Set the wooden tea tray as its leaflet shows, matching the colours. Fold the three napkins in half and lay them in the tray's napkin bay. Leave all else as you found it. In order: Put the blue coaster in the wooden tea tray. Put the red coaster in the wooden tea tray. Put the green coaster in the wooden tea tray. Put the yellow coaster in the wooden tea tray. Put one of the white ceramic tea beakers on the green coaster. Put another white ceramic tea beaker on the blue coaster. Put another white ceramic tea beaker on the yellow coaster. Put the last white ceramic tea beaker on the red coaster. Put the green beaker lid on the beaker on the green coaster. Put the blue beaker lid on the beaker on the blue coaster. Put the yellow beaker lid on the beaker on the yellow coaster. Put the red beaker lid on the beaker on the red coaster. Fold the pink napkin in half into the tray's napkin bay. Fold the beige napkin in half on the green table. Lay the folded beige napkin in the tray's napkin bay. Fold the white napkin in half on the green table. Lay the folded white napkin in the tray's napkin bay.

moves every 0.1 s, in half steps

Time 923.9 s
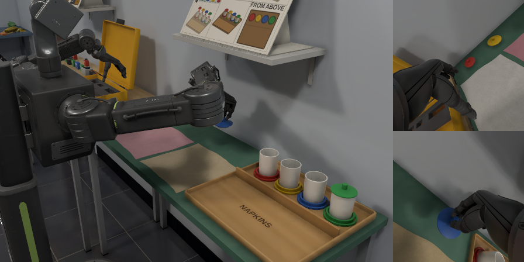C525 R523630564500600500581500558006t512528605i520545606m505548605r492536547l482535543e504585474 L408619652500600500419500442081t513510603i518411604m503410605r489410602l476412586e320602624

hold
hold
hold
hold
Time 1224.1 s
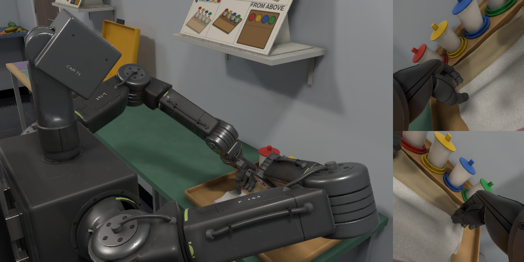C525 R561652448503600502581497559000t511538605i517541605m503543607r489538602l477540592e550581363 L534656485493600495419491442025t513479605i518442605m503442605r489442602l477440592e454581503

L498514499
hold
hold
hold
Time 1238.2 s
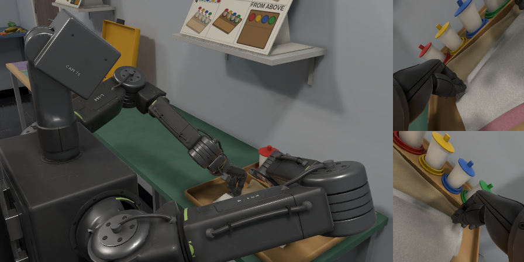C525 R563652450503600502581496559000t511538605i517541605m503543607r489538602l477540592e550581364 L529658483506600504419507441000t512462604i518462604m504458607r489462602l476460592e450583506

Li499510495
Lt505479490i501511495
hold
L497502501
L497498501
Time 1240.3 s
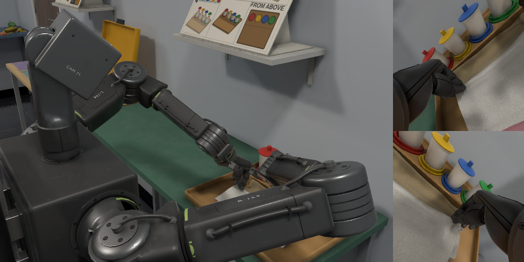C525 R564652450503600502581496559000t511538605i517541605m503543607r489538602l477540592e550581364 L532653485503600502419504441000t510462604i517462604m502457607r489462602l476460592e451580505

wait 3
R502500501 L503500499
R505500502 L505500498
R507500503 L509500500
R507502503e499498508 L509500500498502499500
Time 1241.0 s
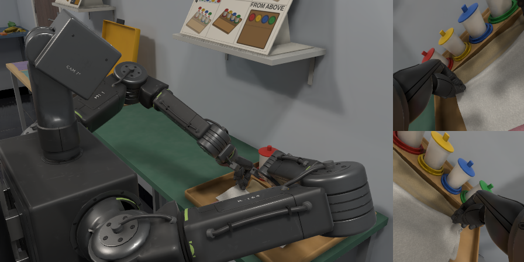C525 R565652450503600502581496559000t511538605i517541605m503543607r489538602l477540592e550581365 L534653485503600502419504441000t510462604i517462604m502457607r489462602l476460592e451580504

R507502503 L509500500
R508502506 L509502500
R508500506502500501500 L510502498
R507500503 L510502498
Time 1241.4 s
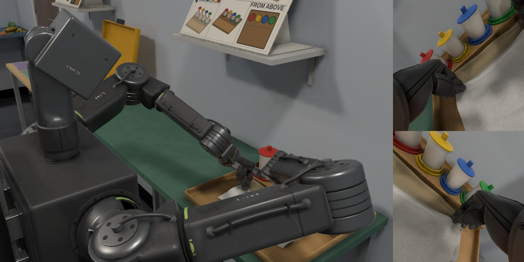C525 R566653451503600502581496559000t511538605i517541605m503543607r489538602l477540592e550581366 L535653485503600502419503442000t510462604i517462604m502457607r489462602l476460592e452580504

R505500502 L507500499
hold
hold
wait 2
R496492498501500498500 L498492499501500498500
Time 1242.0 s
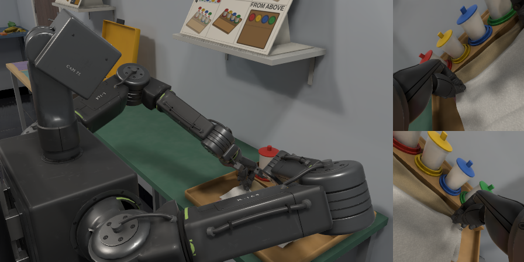C525 R567653452503600502581496559000t511538605i517541605m503543607r489538602l477540592e550581366 L536653485503600502419503442000t510462604i517462604m502457607r489462602l476460592e453581503

R496486498 L498488499503500497500
R496480498502500496500 L497482501
R497478497502500496500 L496480500503500497500
R499476497502500496500 L497478501503500497500
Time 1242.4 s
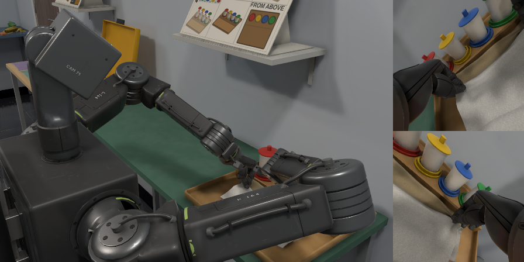C525 R567651451504600503581495559000t511538605i517541605m503543607r489538602l477540592e550580365 L536651485504600503419505442000t510462604i517462604m502457607r489462602l476460592e453580504

R498476499503500497500 L498478499504500495500
R498476499504500495500 L498478499
R496478498 L496480498502498495500e496486498
R496478498502500495500 L496480500
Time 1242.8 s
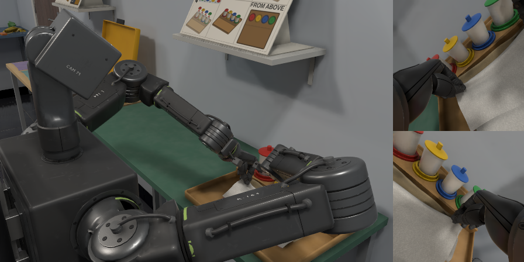C525 R567647451506600505581492559000t511538605i517541605m503543607r489538602l477540592e550579364 L536648485506600505419508442000t510462604i517462604m502457607r489462602l476460592e452578504

R498476499 L496480500504500495500
R498476499502500496500 L497478501
R498476499502500496500 L498478499503500497500
R496478498504500495500 L498480499503500497500
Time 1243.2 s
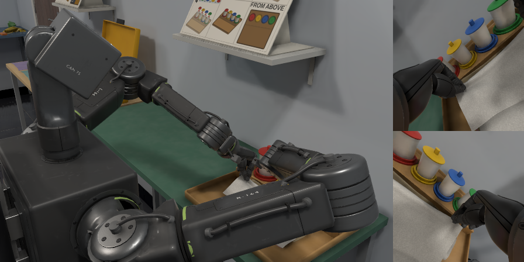C525 R567643451508599506580490558000t511538605i517541605m503543607r489538602l477540592e549577363 L536645485509599506419511442000t510462604i517462604m502457607r489462602l476460592e451576504

R496478498 L496480498504500495500
R496478498503500497500e496486498 L496480500
R496478498502500496500 L497480501502500496500
hold
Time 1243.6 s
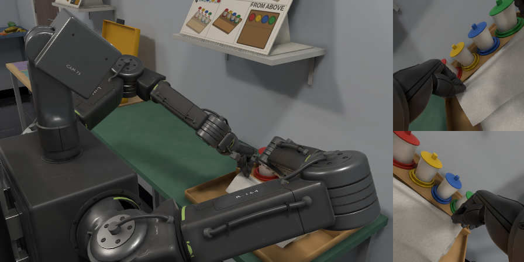C525 R566640451510599508580487558000t511538605i517541605m503543607r489538602l477540592e549575362 L536642486511599508420513442000t510462604i517462604m502457607r489462602l476460592e450575504

R498490499 L498492499501500498500
hold
hold
hold
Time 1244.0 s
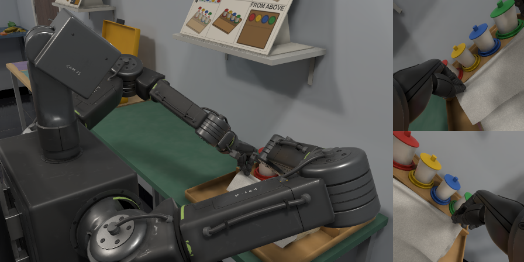C525 R566639451511599508580487558000t511538605i517541605m503543607r489538602l477540592e549575362 L536641486511599508420514442000t510462604i517462604m502457607r489462602l476460592e449575504

hold
R493496495501500498500 L493496495
R489494491 L491494492501500498500
R484492486503500497500 L487492490503500497500
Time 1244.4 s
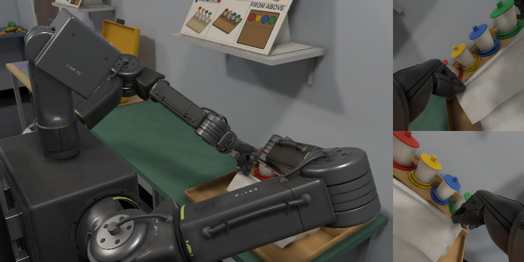C525 R566639451512599508580486558000t511538605i517541605m503543607r489538602l477540592e549574361 L535641485511599508420514442000t510462604i517462604m502457607r489462602l476460592e449574504

R482490486 L485492489
R480490485503500497500 L483492488502498496500
R480490485503500497500 L484494486502500496500
R480492487 L484492486
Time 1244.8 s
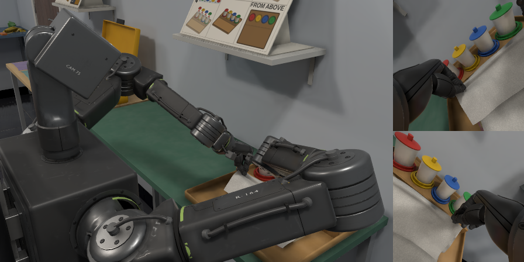C525 R563637449513599510580484558000t511538605i517541605m503543607r489538602l477540592e549574359 L533640483513599510420517442000t510462604i517462604m502457607r489462602l476460592e448574504

R481492488502500496500 L484492486503500497500
R482492486 L486494487
R482492486502500496500 L486494487
R482492486503500497500 L485494489502500496500
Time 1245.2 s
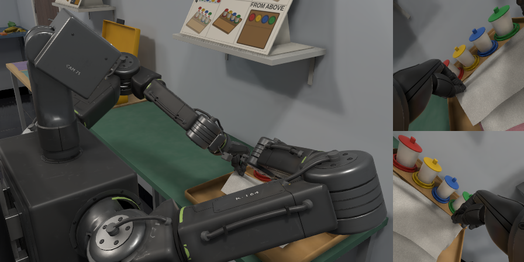C525 R561636447515598511580482558000t511538605i517541605m503543607r489538602l477540592e549574357 L531639482515598511421518442000t510462604i517462604m502457607r489462602l476460592e447573504

R480494487503500497500 L483494488502500496500e496494498
R480494487503500497500 L483496488502500496500
R481496488502500496500 L483498488502500496500
R481496487502500496500 L485498489503500497500
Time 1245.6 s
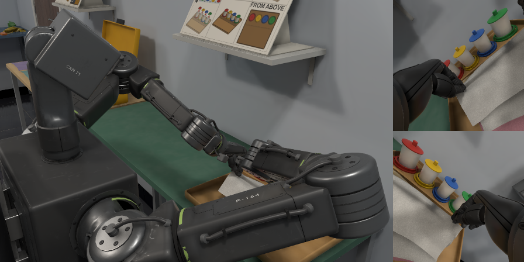C525 R558636445517598512579479557000t511538605i517541605m503543607r489538602l477540592e549574355 L529638480517598512421520442000t510462604i517462604m502457607r489462602l476460592e446573505

R481498487502500496500e498496499 L485498489503500497500
R481498488502500496500e498496499 L486500487503500497500
R481498487503500497500e499498497 L485500489502500496500
R482500486503500497500e500500496 L485500489502500496500
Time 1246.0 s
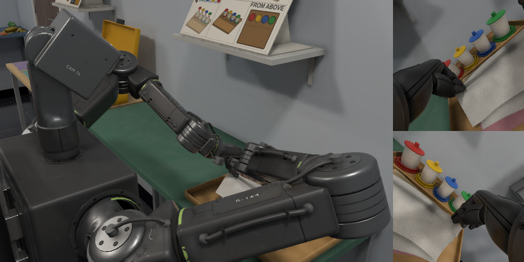C525 R555635443519597513579477557000t511538605i517541605m503543607r489538602l477540592e549573354 L527638478518597514421523443000t510462604i517462604m502457607r489462602l476460592e446572505

R481500487503500497500 L485500489502500496500
R481500487502500496500 L485500489503500497500
R483498488502500496500 L485500489503500497500
R487498490
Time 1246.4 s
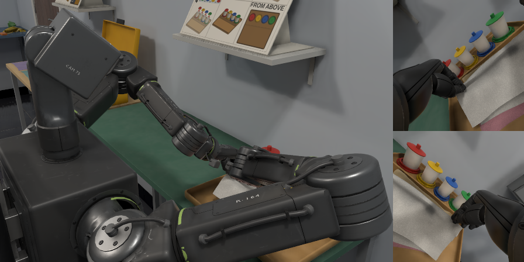C525 R553635441520597515578475557000t511538605i517541605m503543607r489538602l477540592e549573353 L525638477520597515422525443000t510462604i517462604m502457607r489462602l476460592e446573505

L492500494501500498500
hold
hold
L498498499
hold
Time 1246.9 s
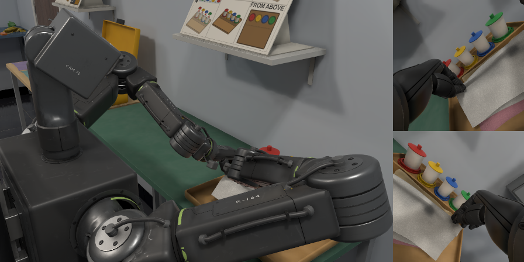C525 R552635441521597515578474557000t511538605i517541605m503543607r489538602l477540592e549573353 L524638476521597515422526443000t510462604i517462604m502457607r489462602l476460592e446573505

hold
R502504501 L500502500
R503510503 L502508501
R505514504 L504512502
R507514505 L505514502
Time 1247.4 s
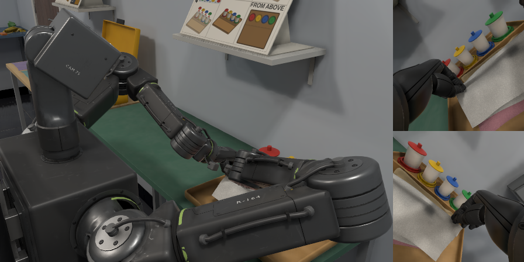C525 R553637441521597515578474557000t511538605i517541605m503543607r489538602l477540592e549574354 L525640476521597515422526443000t510462604i517462604m502457607r489462602l476460592e446573505

R507512505 L505514502
R507512505501500498500 L505512502
R508512508 L505512502
R509514508 L505512502
